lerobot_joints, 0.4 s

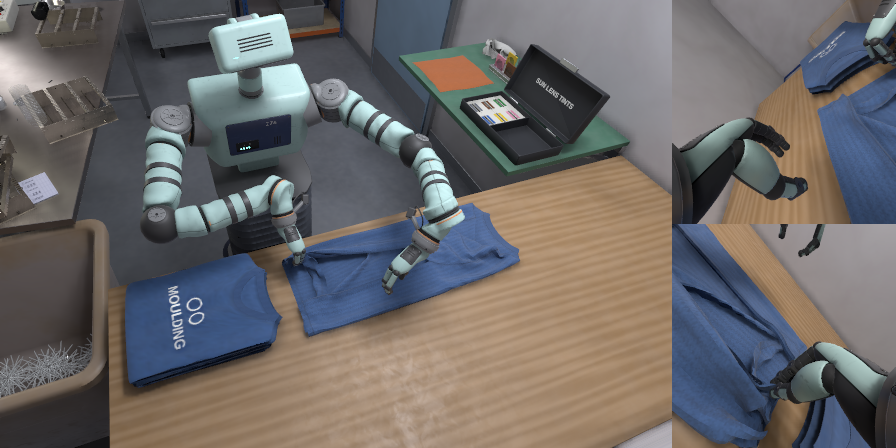R joints 87 35 -74 118 80 -115 133, 464 7 57, 0 -1 -100, 100 7 0, 0, tips 12 34 105, 18 43 106, 3 40 106. L joints 83 51 -47 60 129 -84 -21, 670 192 152, 4 -10 -99, -41 91 -11, 41, tips 13 -13 104, 18 -66 105, 4 -66 105. Torso joints 175. Base. Camera 1125 -154 985, -61 25 -75, 35 94 3
{"right_j1.pos": 86.6, "right_j2.pos": 34.7, "right_j3.pos": -74.1, "right_j4.pos": 117.9, "right_j5.pos": 80.1, "right_j6.pos": -115.1, "right_j7.pos": 133.0, "right_grip.pos": 0, "right_thumb_x.pos": 12.1, "right_thumb_y.pos": 33.8, "right_thumb_z.pos": 105.4, "right_index_x.pos": 18.2, "right_index_y.pos": 42.8, "right_index_z.pos": 105.7, "right_middle_x.pos": 3.1, "right_middle_y.pos": 39.7, "right_middle_z.pos": 106.4, "left_j1.pos": 82.6, "left_j2.pos": 51.0, "left_j3.pos": -46.6, "left_j4.pos": 59.5, "left_j5.pos": 128.8, "left_j6.pos": -83.5, "left_j7.pos": -21.3, "left_grip.pos": 50, "left_thumb_x.pos": 12.9, "left_thumb_y.pos": -12.8, "left_thumb_z.pos": 104.3, "left_index_x.pos": 17.5, "left_index_y.pos": -66.2, "left_index_z.pos": 104.7, "left_middle_x.pos": 3.8, "left_middle_y.pos": -65.9, "left_middle_z.pos": 105.0, "t1.pos": 174.9, "forward.pos": 0.0, "left.pos": 0.0, "turn_left.pos": 0.0}

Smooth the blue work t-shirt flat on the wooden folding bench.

{"right_j1.pos": 85.3, "right_j2.pos": 39.8, "right_j3.pos": -71.3, "right_j4.pos": 123.8, "right_j5.pos": 78.9, "right_j6.pos": -110.0, "right_j7.pos": 122.4, "right_grip.pos": 0, "right_thumb_x.pos": 18.4, "right_thumb_y.pos": 73.7, "right_thumb_z.pos": 80.8, "right_index_x.pos": 14.8, "right_index_y.pos": 16.6, "right_index_z.pos": 90.8, "right_middle_x.pos": 5.2, "right_middle_y.pos": 24.4, "right_middle_z.pos": 96.8, "left_j1.pos": 82.6, "left_j2.pos": 51.0, "left_j3.pos": -46.6, "left_j4.pos": 59.5, "left_j5.pos": 128.8, "left_j6.pos": -83.5, "left_j7.pos": -21.3, "left_grip.pos": 50, "left_thumb_x.pos": 12.9, "left_thumb_y.pos": -12.4, "left_thumb_z.pos": 104.3, "left_index_x.pos": 17.7, "left_index_y.pos": -66.4, "left_index_z.pos": 104.7, "left_middle_x.pos": 3.9, "left_middle_y.pos": -66.2, "left_middle_z.pos": 105.1, "t1.pos": 174.9, "forward.pos": 0.0, "left.pos": -0.1, "turn_left.pos": 0.0}
